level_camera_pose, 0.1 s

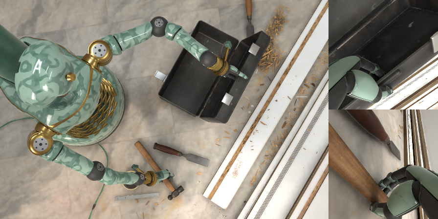R -6 1628 -117, 15 92 -37, 91 2 40, 20, tips 13 24 104, 21 54 106, 6 58 104. L 305 1323 293, 93 14 -33, 13 -99 -5, 2, tips 13 -37 103, 19 -51 104, 6 -51 105. Camera 1644, -1 99 13, 100 1 0
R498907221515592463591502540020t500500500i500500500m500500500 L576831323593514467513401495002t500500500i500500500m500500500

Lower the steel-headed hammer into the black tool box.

R498906221514592463592502540006t503526490i497484495m499489496 L576831323594514467513401495000t501489495i500502500m499506498
